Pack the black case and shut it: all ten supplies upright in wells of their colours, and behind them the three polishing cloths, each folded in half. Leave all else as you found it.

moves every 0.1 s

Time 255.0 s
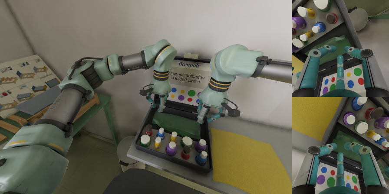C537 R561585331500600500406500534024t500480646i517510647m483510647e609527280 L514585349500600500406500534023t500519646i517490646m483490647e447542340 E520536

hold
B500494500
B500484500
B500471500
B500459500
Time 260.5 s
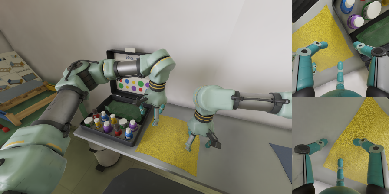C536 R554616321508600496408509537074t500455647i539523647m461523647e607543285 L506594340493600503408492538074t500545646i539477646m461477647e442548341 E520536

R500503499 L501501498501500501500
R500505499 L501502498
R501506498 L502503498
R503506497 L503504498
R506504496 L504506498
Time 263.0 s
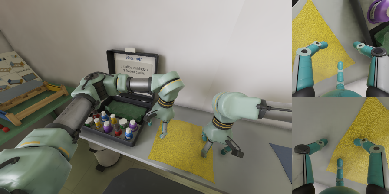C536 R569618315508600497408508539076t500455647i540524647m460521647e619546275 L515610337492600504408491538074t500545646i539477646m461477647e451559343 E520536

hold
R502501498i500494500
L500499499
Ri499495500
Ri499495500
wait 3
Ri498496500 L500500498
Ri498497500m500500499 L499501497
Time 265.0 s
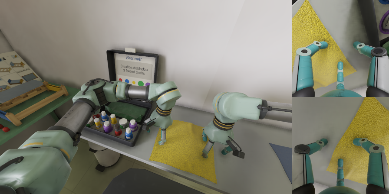C536 R569618315508600497408509539075t500455647i540522647m461523647e619546275 L514618334492600503406492533074t500545646i539477646m461477647e449566343 E520536

Ri498498500
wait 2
R500501499t500505500i495497500m504497500 L500501499t500495500i496502500m504502500
R499501499i495498500 L501501499
Rt500505500m504497500 Lt500495500m504502500
R499501500t500505500m505497500 L501501498t500495500i495502500m505502500
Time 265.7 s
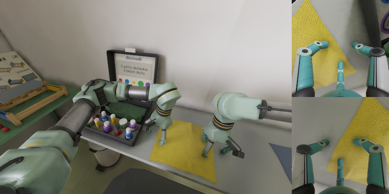C536 R569618315508600497408509538070t500459647i539522647m462521647e619546275 L514618334492600503406492532069t500541646i538479646m462479647e450566343 E520536

R498501500t500505500i495498500 L501501498t500495500
Rt500505500i499500500m505498500 L502501498t500495500i495501500m501499500
R498501500t500505500m505498500 Lt500495500i495501500
R498501500t500505500m506498500 L502501498t500495500i495501500
R498501500t500505500 Lt500495500i495501500
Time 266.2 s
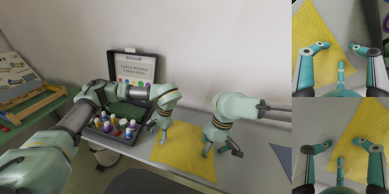C536 R568618315508600497408509538062t500467647i540520647m466518647e618546276 L515618333492600503406492532061t500533646i535481646m462481646e450566343 E520536

R497501500t500505500i499502500m506498499 L502501499t500496500i495501500
Rt500505500m506498499 L502501499t500496500i495501500
R497501500t500505500m506498499 L502501499t500496500i495501500
R497501500t500505500m504498500 L502501499t500496500i495501500
Rt500505500m504498500e500507502 L502501499t500496500i495501500
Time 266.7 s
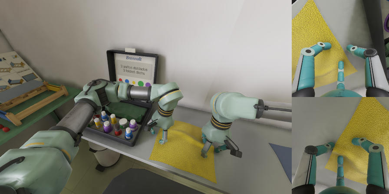C536 R567614315509600497408509538051t500475647i539518646m473516646e617541276 L514614333492600503406492532053t500526646i532483647m463481646e450562342 E520536

R497501501t500505500m504498500 L502501498t500496500i495501500
Rt500505500m504498500 L502502498t500496500i495501500
R497501501t500505500m504498500 L502502498t500496500i495501500
R497501500t500505500m504498500 L502502499t500496500i495501500
R497501500t500505500m505498500 L502502499t500496500i494501500
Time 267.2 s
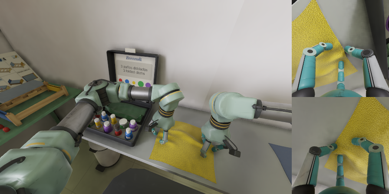C536 R566614315509600497408509538042t500483647i539518646m476513647e616543276 L515614332492600503406492532047t500520646i529486647m463482646e451562342 E520536

R497501500t500505500m505498500 L502502499t500496500
R497501500t500505500m505498500 L502501499t500496500i494500500
R497501500t500505500m505498500 L502501499t500496500i494500500
R496501500t500505500m506498500 L502501499t500496500i494500500
R496500500t500505500m506498500 L503501499t500496501i494500500
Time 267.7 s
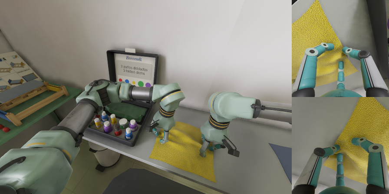C536 R566619316509600497408509538033t500490647i539518646m480510647e617547277 L517619332492600503406492532040t500514646i526488647m463482646e453566343 E520536

Rt500505500m506498500 Lt500496500i493500499
R497500500t500505500m506498500 L502500499t500495500i494500500
Rt500506500m506498500 Lt500494500i494501500
Rm507498499 L501500499t500495500i495501500
Rm507497499 Lt500495500i494502500
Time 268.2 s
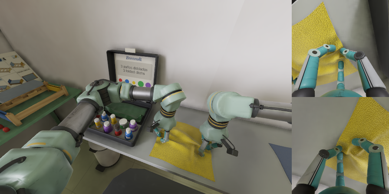C536 R566618317509600497408509538025t500497648i538520646m486507648e616547278 L517619332492600503406491532030t500506647i520490647m464481646e453566343 E520536

Rm508497498 Lt500494500i494502500
Rt500505498i496500500m507498497 Li494502500
Rt500508495i491496499m511495494 Li494503499
Rt500512494i487493498m515493492 Lt500497499i494502498m504501500
Rt500511494m515492492 Lt500494497i491504496m509504499
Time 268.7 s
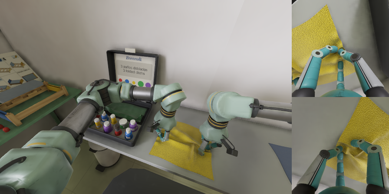C536 R565614316509600497408509538019t500498647i531518646m487507648e615542277 L517614332492600503406492532023t500500647i515492647m464480646e453562342 E520536

Ri493496498m516492492 Lt500491495i488506494m513507498
Ri496498499m516491492 Lt500492495i488507494m512507497
Rm517491492 Lm509505498
Li488508494
Rt500513492i496498498m520489489 Lt500491494i485510492m505503498
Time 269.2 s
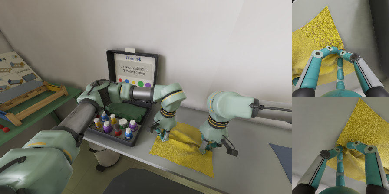C536 R565614316509600497408509538013t500499647i524514644m487507648e615542277 L517614332492600503406491532013t500498646i513491646m478487644e453562342 E520536

Rt500518489i489494496m526485484 Lt500486491i478513487m511506496
Rt500518488i489494496m527485483 Lt500485490i478514486m511506495
Rt500518488 Li477514486
Rm528484482
Lm504502498
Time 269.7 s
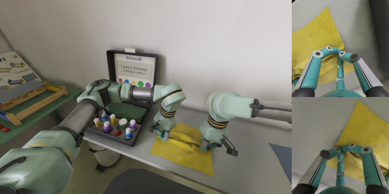C536 R565614316509600497408509539004t500500647i513507640m487507648e615542277 L517614332492600503406491532008t500497645i513491646m485492641e453562342 E520536

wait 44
L499499499
R498499498 L499498499
R498497498 L499496499
R498495498 L499494499
R499492499 L499491499
R500489499 L500489499
R500488500 L500488499i477515485
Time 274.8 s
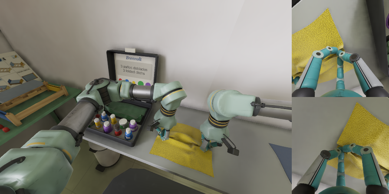C536 R565616316509600497408509538006t500502645i512508640m488509649e616545277 L517616332492600503406491532008t500496645i513491647m486491641e453565342 E520536

R500487500 L500488499
R500487500 L500487499
R499487499 L499487499
R499487499 L499487499
R499488499 L499488499
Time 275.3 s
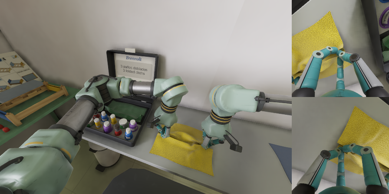C536 R565607316509600497408509538006t500502645i512508640m488509649e615537276 L517608331492600503406491532008t500496645i513491647m486491641e453557342 E520536

R499489499 L500489499
R500491499 L500490499
R500493499
R500494499 L499495499
hold
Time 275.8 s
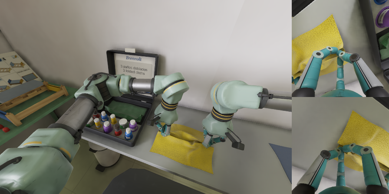C536 R565605316509600497408509538006t500502645i512508640m488509649e615535276 L517605331492600503406491532008t500496645i513491647m486491641e453555342 E520536

L499497499
hold
R499499499
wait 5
R499499499
hold
hold
R499497500 L500497500
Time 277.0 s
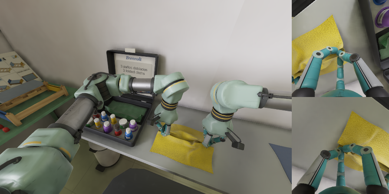C536 R564605316509600497408509538006t500502645i512508640m488509649e615535276 L517604331492600503406491532008t500496645i513491647m486491641e453555342 E520536

R499495500 L500495500
R499490499 L500490500
R499485499 L500486499
R499480499 L500480499
R500476499 L500476500
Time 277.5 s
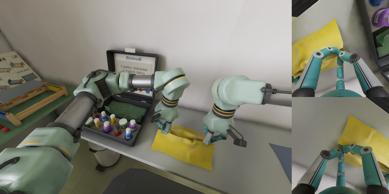C536 R564600316509600497408509538006t500502645i512508640m488509649e614532275 L517600332492600503406491532008t500496645i513491647m486491641e453552342 E520536

R500473499 L500473500
R500471499 L500471500
R500470500 L500471501
R500470501 L500470502
R501470503 L501471504
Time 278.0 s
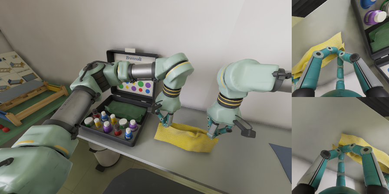C536 R565590316509600497408509538006t500502645i512508640m488509649e613525273 L517590332492600503406491532008t500496645i513491647m486491641e454544341 E520536

R501472505501500501500 L502471506500500499500
R503473509502499502500 L503473510500501498500
R505475512503498502500 L504475514501501497500
R507478515503498503500 L506478517501501496500
R508480517504498503500 L506480519501501496500
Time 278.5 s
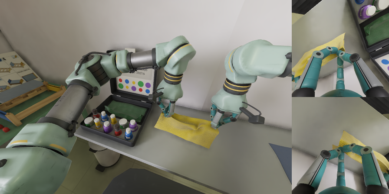C536 R566580321506600499407506537006t500502645i512508640m488510649e612520271 L519580337495600504406494533008t500496645i513491647m486491641e454537340 E520536

R508482518504498503500 L507482520501501495500
R508483519504498503500 L507484520501501495500
R507485517503498502500 L506485518
R506487514503499502500 L505487516501501497500
R504490510502499501500 L503490511501500498500
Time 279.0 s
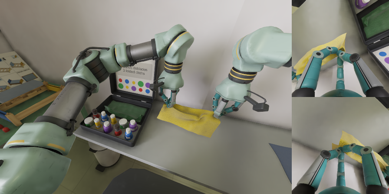C536 R569574328502600504406501535006t500503645i512508640m488510649e612520271 L522574345500600504406499535008t500496645i513491647m486491641e454534339 E520536

R503493507502499501500 L502493507501500498500
hold
L500497501
hold
hold
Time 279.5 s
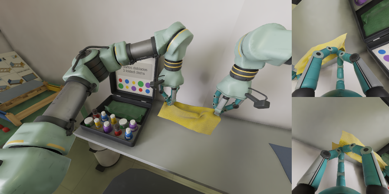C536 R570573329502600505406500534006t500503645i512508640m488510649e612520271 L522573346502600505406500534008t500496645i513491647m486491641e454533339 E520536

hold
hold
hold
hold
hold
B500501500
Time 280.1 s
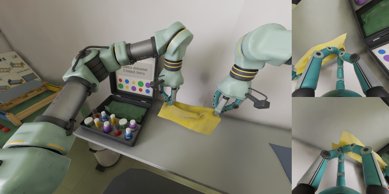C536 R570573329502600505406500534006t500503645i512508640m488510649e612520271 L522573346502600505406500534008t500496645i513491647m486491641e453533339 E520536

B500507500
B501517500
L497499500 B501529499
B501541499
B501551499
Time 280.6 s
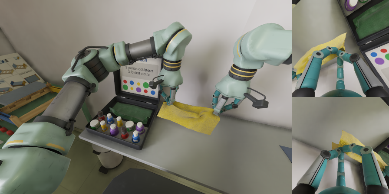C536 R568571329501600505406500534006t500503645i512508640m488510649e612517270 L520570346501600505406500534008t500496645i513491647m486491641e453530338 E520536

B502559499
B502564499
B502568499
B502570499
B502570499
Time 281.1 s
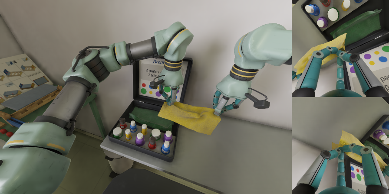C537 R569575329502600505406500535006t500503645i512508640m488510649e614522269 L521575347502600505407500536008t500496645i513491647m486491641e456535339 E520536

B502568499
B502563499
B502555499
B501546499
B501536499
